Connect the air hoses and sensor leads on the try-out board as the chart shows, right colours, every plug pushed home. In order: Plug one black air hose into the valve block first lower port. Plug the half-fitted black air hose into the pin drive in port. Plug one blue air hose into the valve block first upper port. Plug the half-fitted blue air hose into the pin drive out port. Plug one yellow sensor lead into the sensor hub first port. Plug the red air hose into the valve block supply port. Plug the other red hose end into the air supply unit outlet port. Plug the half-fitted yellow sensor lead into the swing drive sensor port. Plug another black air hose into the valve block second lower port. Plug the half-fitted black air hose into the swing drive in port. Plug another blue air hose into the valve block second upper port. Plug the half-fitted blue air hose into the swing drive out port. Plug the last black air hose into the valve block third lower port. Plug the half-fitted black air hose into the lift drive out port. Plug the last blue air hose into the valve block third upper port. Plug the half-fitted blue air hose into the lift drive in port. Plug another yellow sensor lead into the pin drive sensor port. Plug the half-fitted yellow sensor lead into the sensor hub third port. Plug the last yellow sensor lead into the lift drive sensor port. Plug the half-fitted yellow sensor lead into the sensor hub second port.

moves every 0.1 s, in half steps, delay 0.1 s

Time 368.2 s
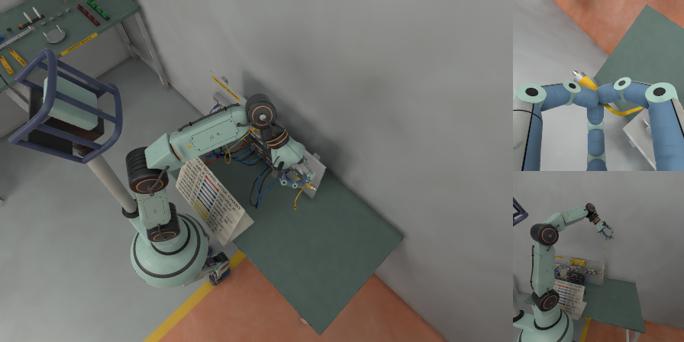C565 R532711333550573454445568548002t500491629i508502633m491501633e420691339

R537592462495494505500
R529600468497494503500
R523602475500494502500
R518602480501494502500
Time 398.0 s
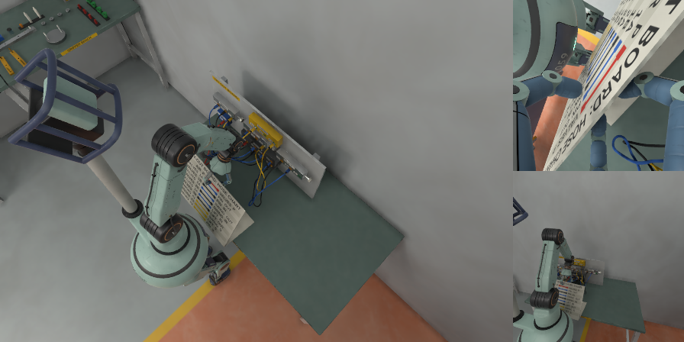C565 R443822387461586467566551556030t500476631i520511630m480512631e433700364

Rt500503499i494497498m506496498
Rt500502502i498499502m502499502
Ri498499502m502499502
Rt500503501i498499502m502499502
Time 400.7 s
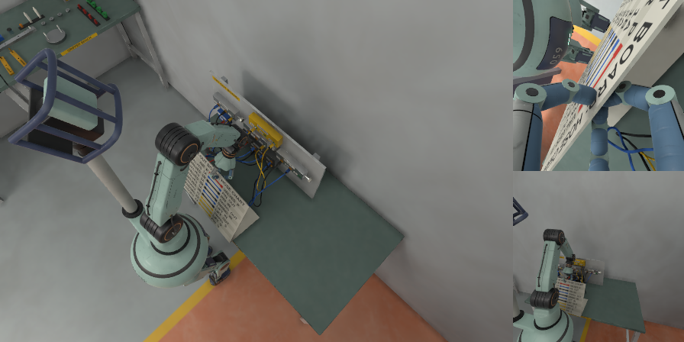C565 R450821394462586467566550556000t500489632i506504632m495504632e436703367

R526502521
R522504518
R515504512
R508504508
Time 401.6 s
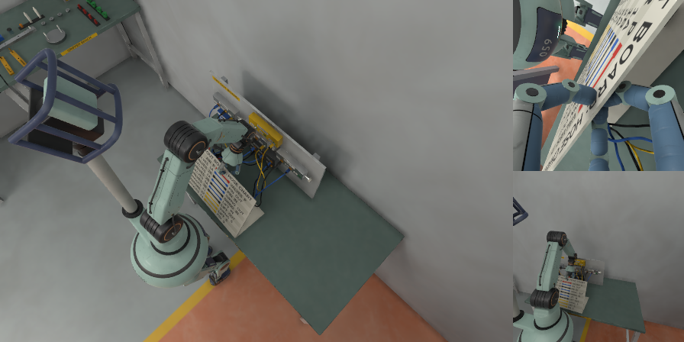C565 R455822398462586467566550556000t500489632i506504632m495504632e439706370

Rt500498500i502501500m498501500
Rt500496500i504502500m496502500
Rt500490499i510505499m490505499
Rt500488500i512506499m487506500
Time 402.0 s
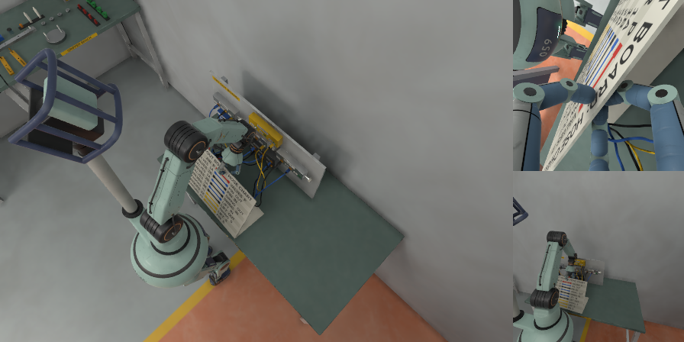C565 R455822398461586467566551556010t500484632i510507633m491507632e439706370

Rt500492500i513506500m487506500
Ri508504500
Ri503501500m497501500
Ri499500500
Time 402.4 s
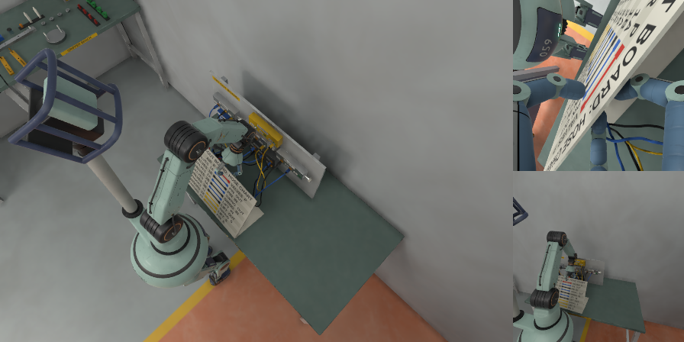C565 R455822398461586467566551556032t500476632i521512632m479512632e439706370

R501502502t500496500i503502500m497502500
R505504503
R512490509
R520464518
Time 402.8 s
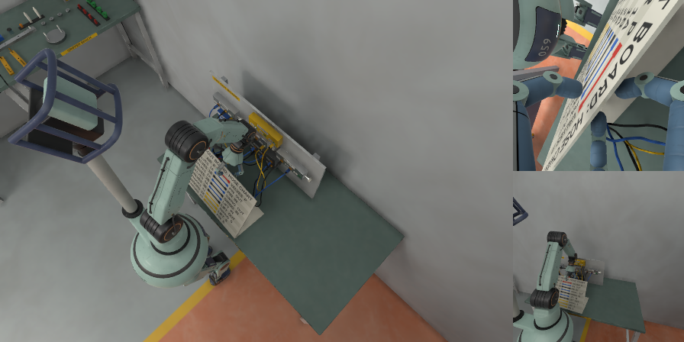C565 R457821399461586467566551556039t500473632i524514632m476514632e440707371

R526446521t500499500
R528442522
R520456518
R510478509
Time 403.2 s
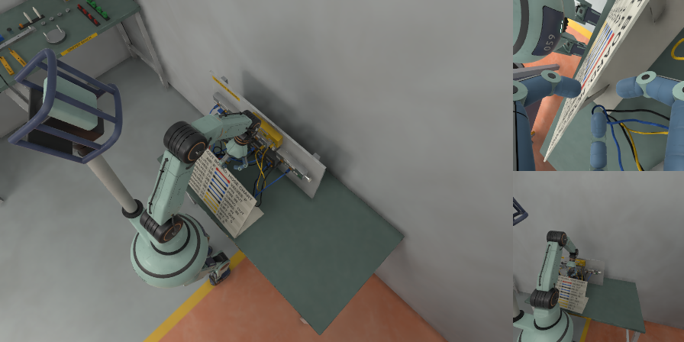C565 R462810404462586467566550556040t500472632i524514632m476514632e439706369

hold
hold
R509496482502500500500t500504500i496498500m503498500
R519490459504500501500t500504499i496497498m504498498
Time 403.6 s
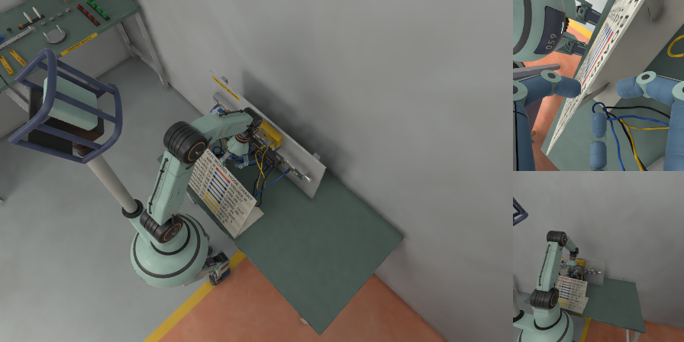C565 R464809401461587468566550556037t500474632i523513632m477514632e439705368

R529484437506500500500t500503500i497498500m503498500
R534480422507500498500t500503499i496497498m505497498
R538478415507500498500t500501500i500500501m500499501
R544476410507502496500t500503499i495497498m505497498
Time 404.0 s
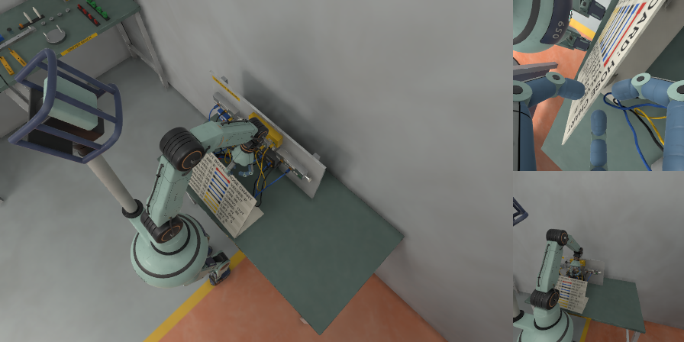C565 R472805384462589474567546559029t500477632i520511631m480511631e438700358

R544476410507502496500t500499501i501501502m499501502
R542476408505502495500i501501501
R542478410506504493500
R543478412506504493500
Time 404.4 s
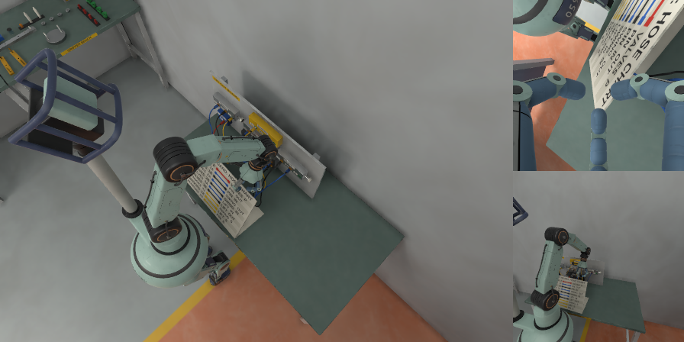C565 R480800367465591479570541559030t500476632i520512632m480512633e435696348

R544478410506504491500m499500500
R544478410504506491500
R542476410504506491500
R544478410504506491500
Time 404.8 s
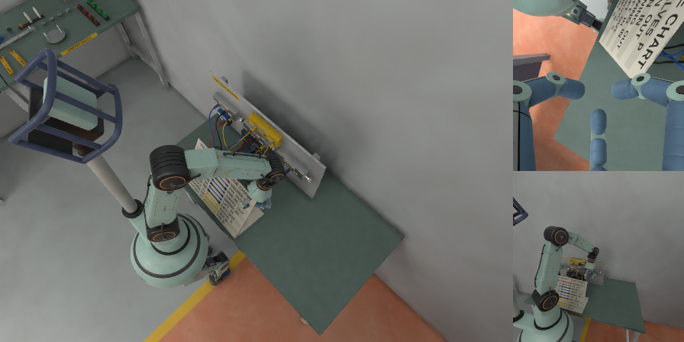C565 R491795345470594487575532558031t500476633i520512632m479512633e433694341

R544478410505506489500
R544478410505506489500
R544476408505506489500
R544476410503506488500
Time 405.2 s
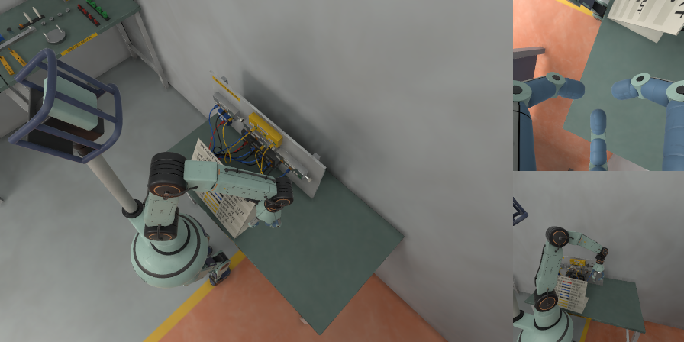C565 R499790327476597492580524556032t500476633i520512632m479512633e434694335

R544476410503506486500
R544478408505504487500
R544478408505504487500
R547478407503504486500
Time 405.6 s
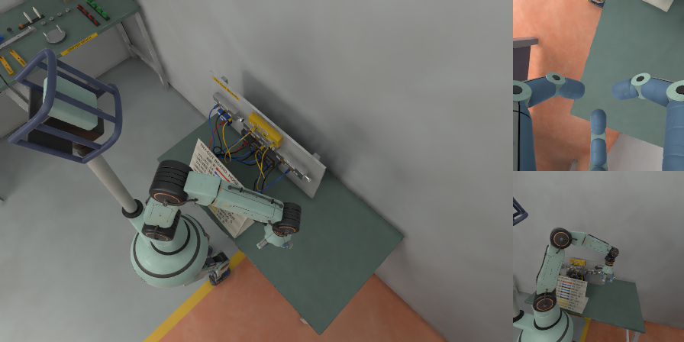C565 R509785307485599497583514553032t500476633i520512632m479512633e438695329

R545478406504502485500
R544476408504502485500
R541478413503502486500
R537482421503500486500
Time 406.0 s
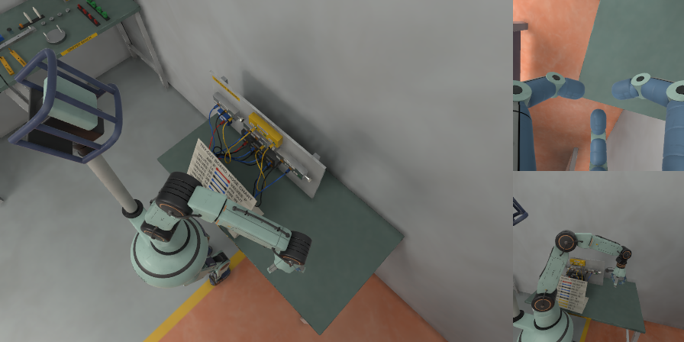C565 R518780288495600501585504552032t500476633i520512632m479512633e443698321

R532484432502498486500
R526486447501498488500
R520488462500500492500
R513492472500500494500
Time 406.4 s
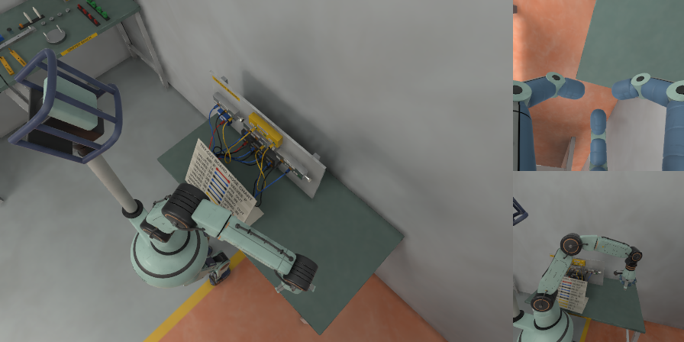C565 R525777275503600503585496553032t500476633i520512632m479512633e447701315

R506498485
R501500496
hold
hold
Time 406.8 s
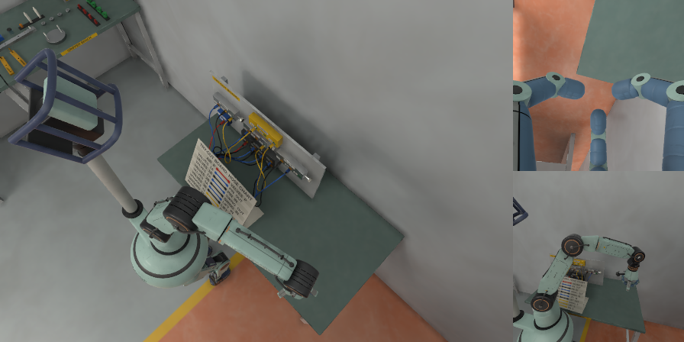C565 R525777273505600503585495553032t500476633i520512632m479512633e447701314

hold
B499503500
B498508500
B497513500
B496517500
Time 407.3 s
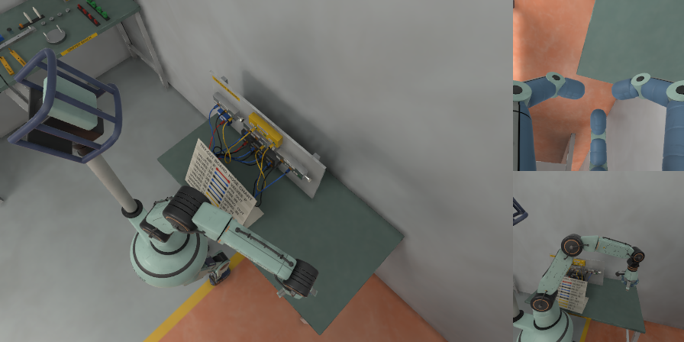C565 R524777274505600503585495553032t500476633i520512632m479512633e444701316

B494521500
B493524501
B493528501
B493530500
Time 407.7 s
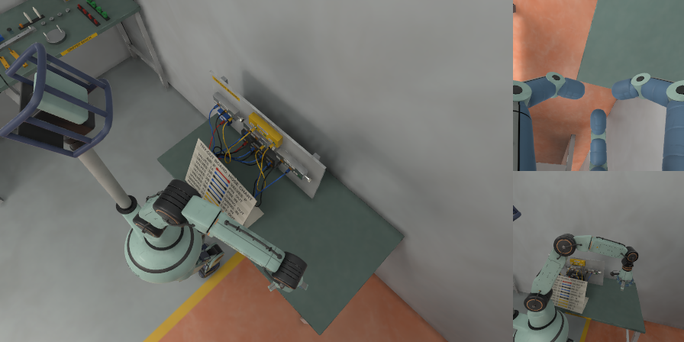C565 R515777280505600503585495553032t500476633i520512632m479512633e435701322

B492532500
B491535501
B490536501
B490537500
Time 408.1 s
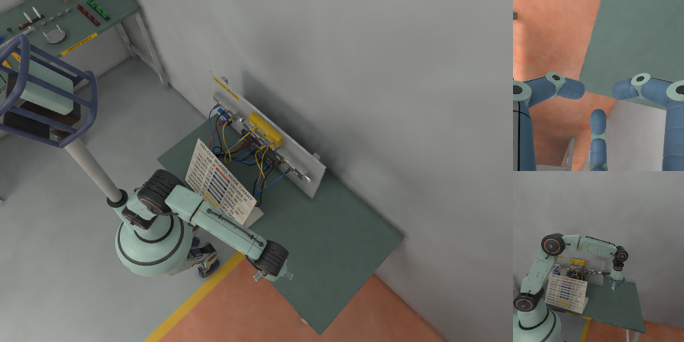C565 R503777288505600503585495553032t500476633i520512632m479512633e422701330

B490537500
B491538501
B491538501
B491537500
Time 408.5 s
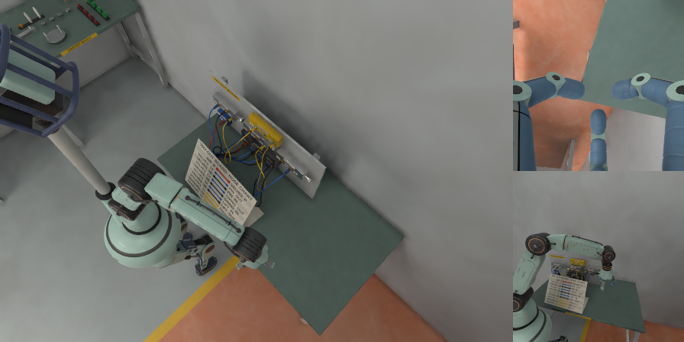C565 R489777297505600503585495553032t500476633i520512632m479512633e408701339

B491534500
B491533501
B492531501
B493528500
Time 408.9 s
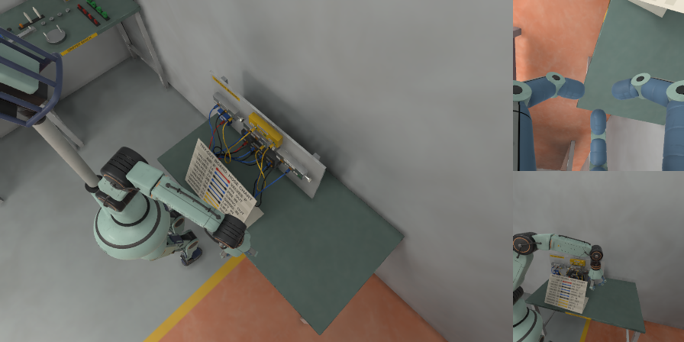C565 R475777306505600503584495553032t500476633i520512632m479512633e395701347

B494525500
B494521500
B495517500
B496514500
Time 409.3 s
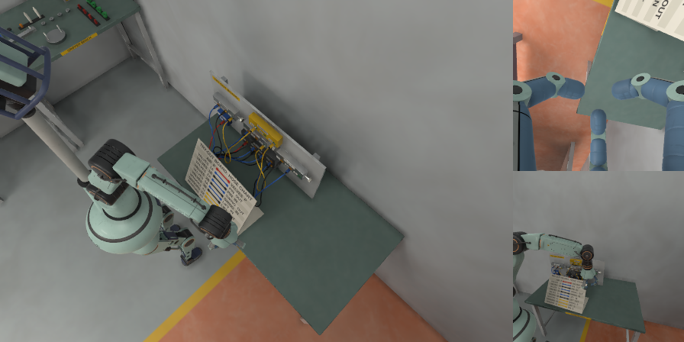C565 R466777312505600503584495553032t500476633i520512632m479512633e387701353

B498510500
B499506500
hold
B499503500
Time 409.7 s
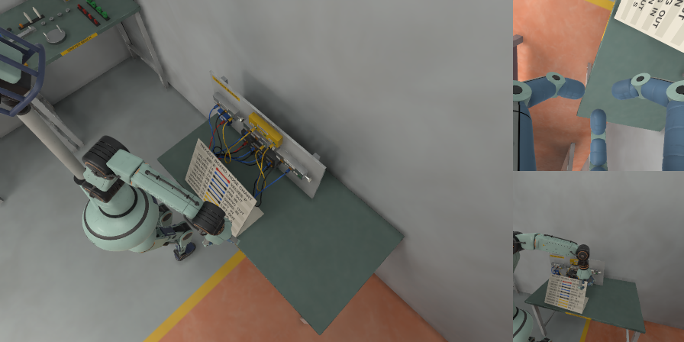C565 R463777314505600503584495553032t500476633i520512632m479512633e384701354

B499507500
B499513500
B498517500
B497521501
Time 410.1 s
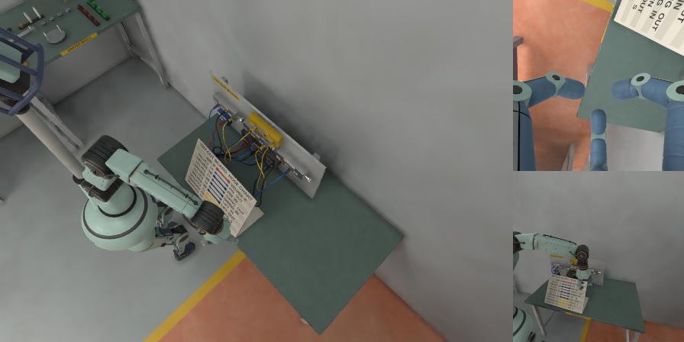C565 R460777316505600503584495553032t500476633i520512632m479512633e381701357

B497524501
B497528500
B497531500
B497533500
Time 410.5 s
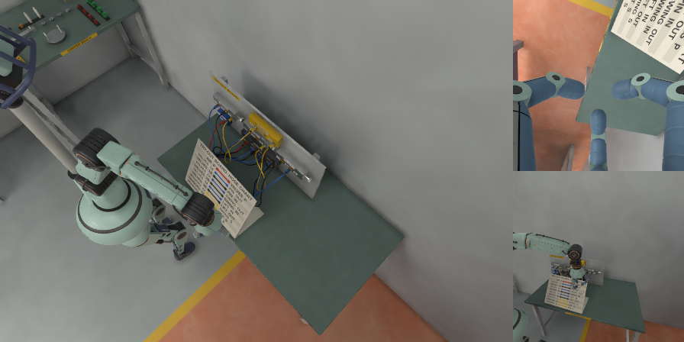C565 R452777323505600503584495553032t500476633i520512632m479512633e372701365

B496535500
B496536500
B496537500
B495538500
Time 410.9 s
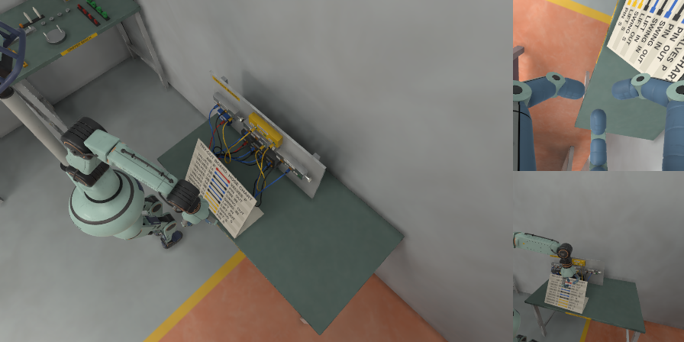C565 R438777335505600503584495553032t500476633i520512632m479512633e360701375

B495537500
B496537501
B496536501
B496534500
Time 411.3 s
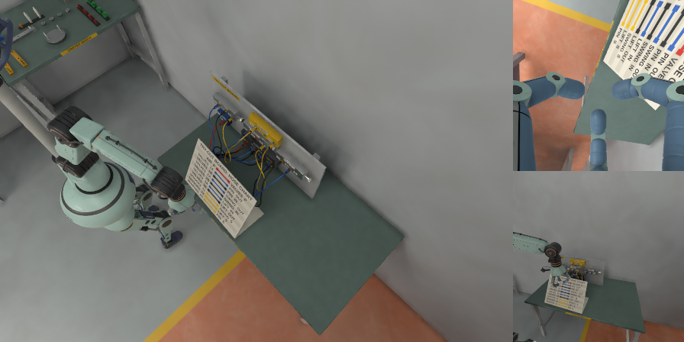C565 R427777344505600503584495554032t500476633i520512632m479512633e347701386

B497532500
B497529500
B497527500
B497524500
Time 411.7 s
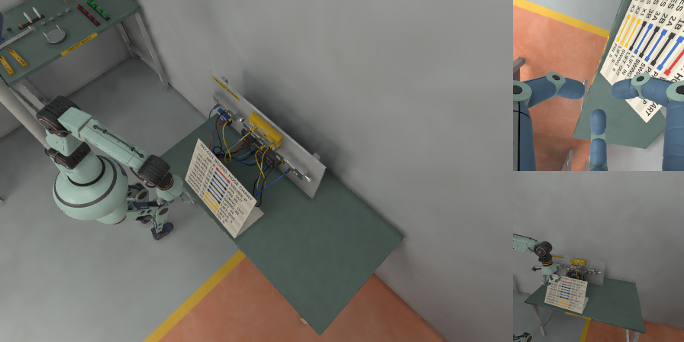C565 R416777354505600503584495554032t500476633i520512632m479512633e337701394

B498519500
B498516500
B499512500
B499507500
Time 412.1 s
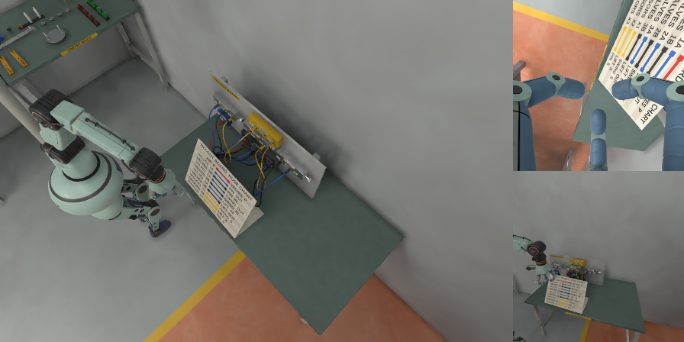C565 R411777358505600503584495554032t500476633i520512632m479512633e331701399

hold
B503503500
B508508500
B514515500
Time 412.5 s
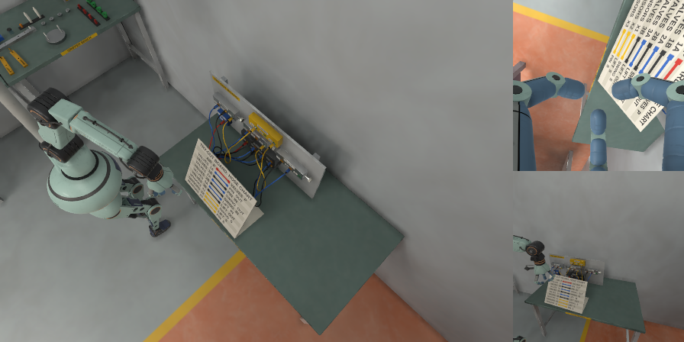C565 R410777359505600503584494554032t500476633i520512632m479512633e331701401

B519521500
B524526501
B527529501
B530532500
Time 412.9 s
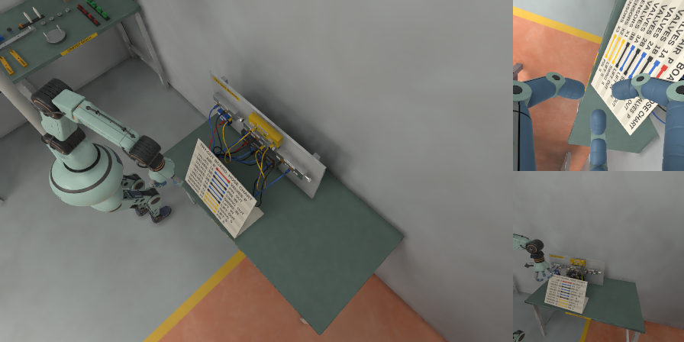C565 R410777376505600503584494554032t500476633i520512632m479512633e331701416

B533534500
B534535500
B533535500
B532534500
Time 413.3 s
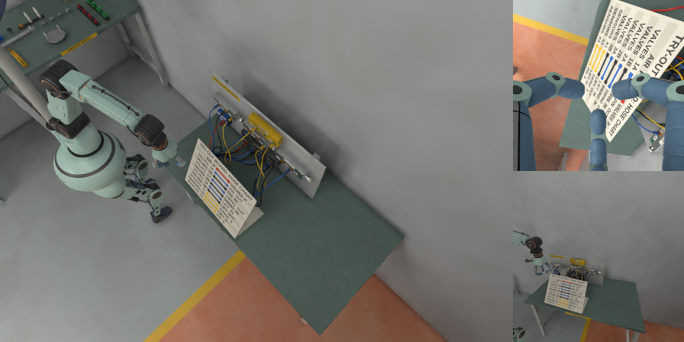C565 R410777397505600503584495554032t500476633i520512632m479512633e331701437

B531533501
B528529501
B525526500
B520521500
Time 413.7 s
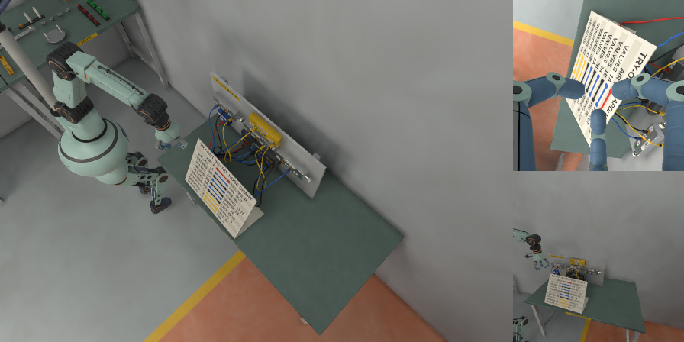C565 R410777414505600503584495554032t500476633i520512632m479512633e331701455

B515516500
B510510500
B505504500
B505501500
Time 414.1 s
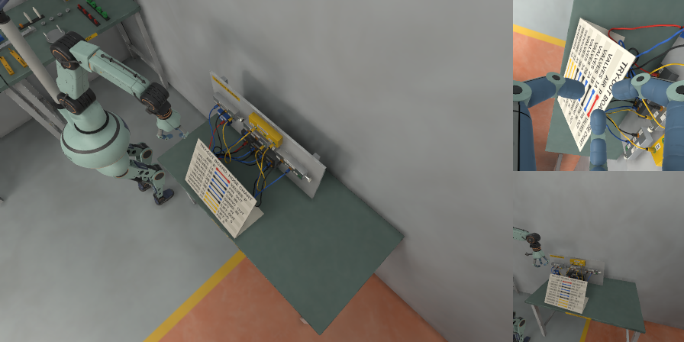C565 R410777422505600503584495554032t500476633i520512632m479512633e331701462

B512499500
B523499500
B534498500
B543498500
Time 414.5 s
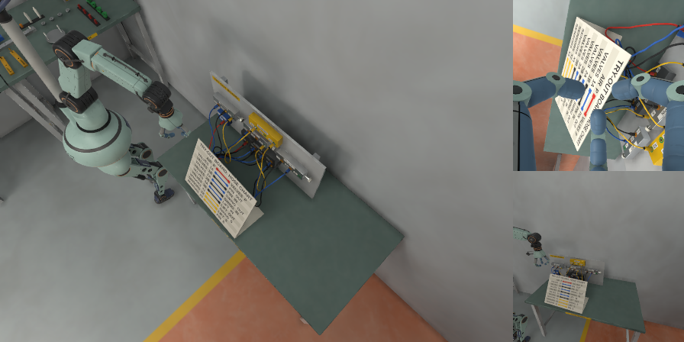C565 R414777426505600503584494554032t500476633i520512632m479512633e338701468

B552498500
B558497500
B562497500
B565497500
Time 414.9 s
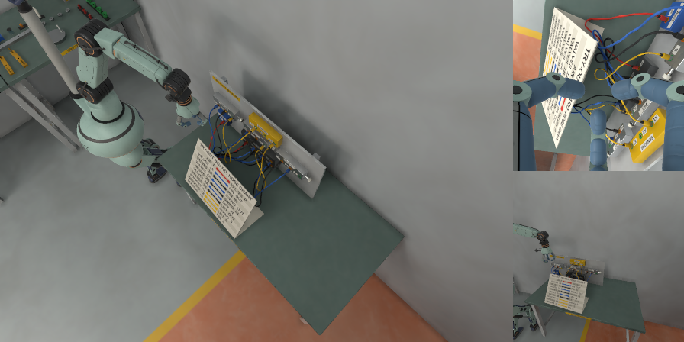C565 R432777441505600503584494554032t500476633i520512632m479512633e356701484

B567496500
B567496500
B567497500
B563497500
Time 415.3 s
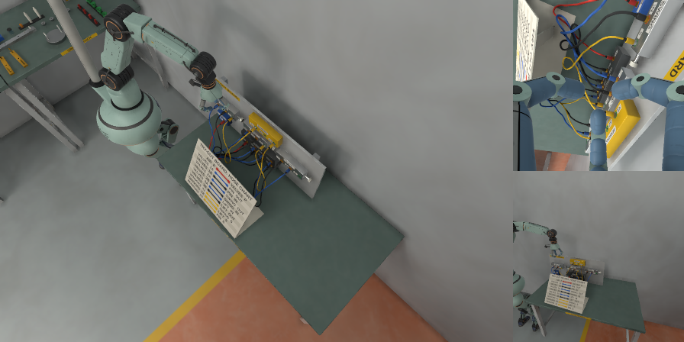C565 R458777463505600503584495554032t500476633i520512632m479512633e379701503

B559497500
B553497500
B546497500
B537498501
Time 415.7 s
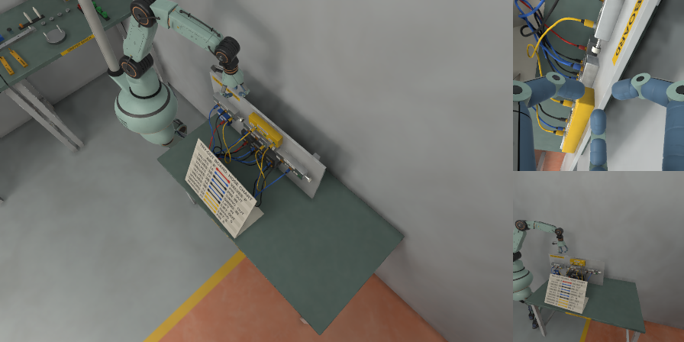C565 R474777477505600503584495554032t500476633i520512632m479512633e397701518

B528499501
B518499500
B509499499
hold
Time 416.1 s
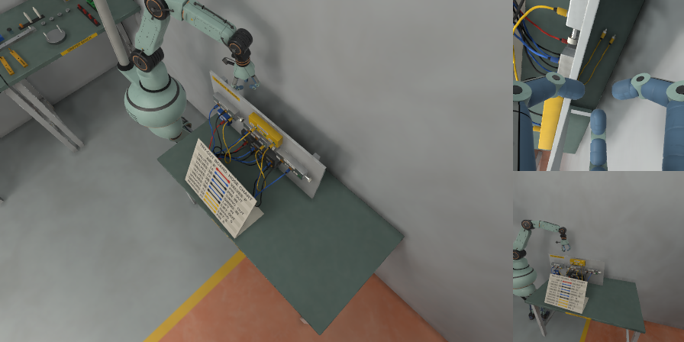C565 R482777484504600503584495554032t500476633i520512632m479512633e403701524

hold
hold
hold
hold
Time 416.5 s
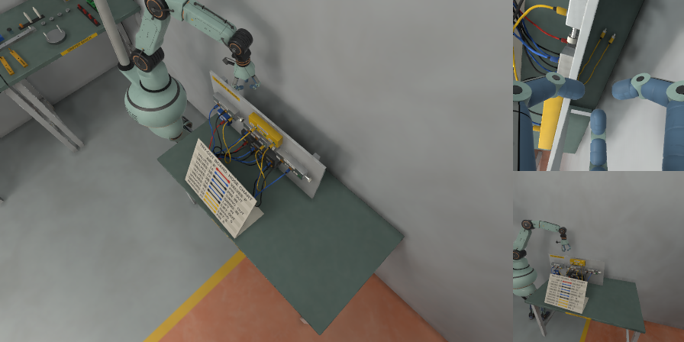C565 R482777484505600503584495554032t500476633i520512632m479512633e403701524

hold
hold
R519498507
R539500517
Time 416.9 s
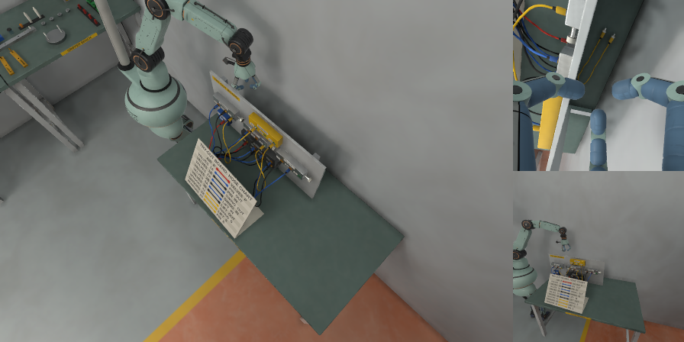C565 R483777484505600503584495554032t500476633i520512632m479512633e404702524

R558512524
R565524526
R562542525
R551560520
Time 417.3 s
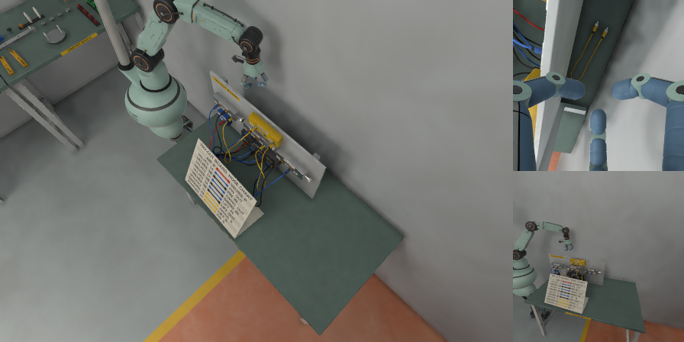C565 R497782490504600503584495554032t500476633i520512632m479512633e414708523

R534580513
R521594508
R509604505
R504606501
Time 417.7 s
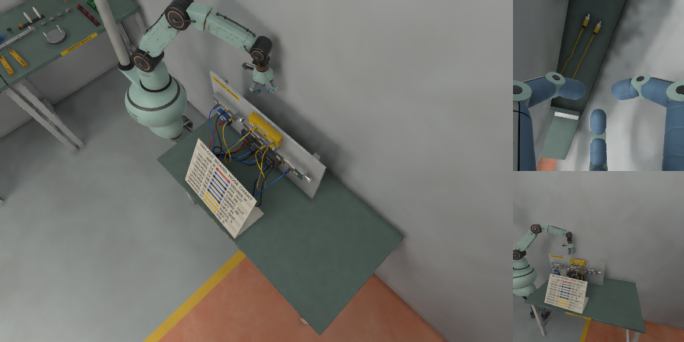C565 R502802492504600503584495554032t500476633i520512632m479512633e421714522

R500610500
R500608500
R500610500
R500608500
